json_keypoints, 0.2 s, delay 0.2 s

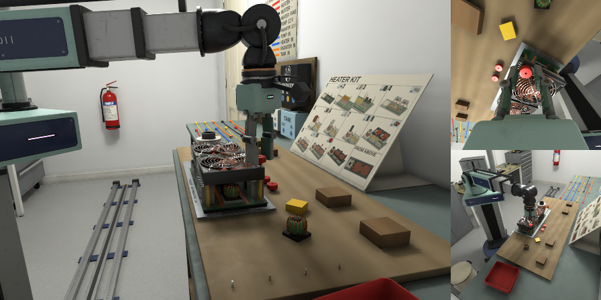R 545 355 127, 0 0 -100, -20 -98 0, 31. Base. Camera 829 -141 276, -58 78 -24, 81 59 -3
{"arm": {"points": [544.3, 355.3, 247.0, 549.9, 380.3, 127.0, 539.6, 330.5, 126.9]}, "base": [0.0, 0.0, 0.000]}

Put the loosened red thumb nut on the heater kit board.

{"arm": {"points": [544.4, 355.2, 246.9, 537.6, 373.1, 126.9, 551.7, 337.9, 126.9]}}
